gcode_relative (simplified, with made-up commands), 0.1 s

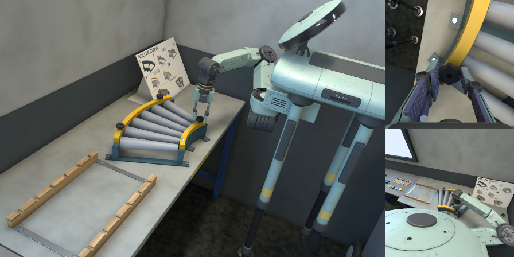R 494 11 903, 0 0 -100, 96 29 0, 33. Base. Camera 73 1287 1668, 28 -80 -53, -90 -41 14

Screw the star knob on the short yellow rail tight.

G91 G1 X0.0 Y0.0 Z0.0 A0.0 B0.0 C-6.8 S48.9
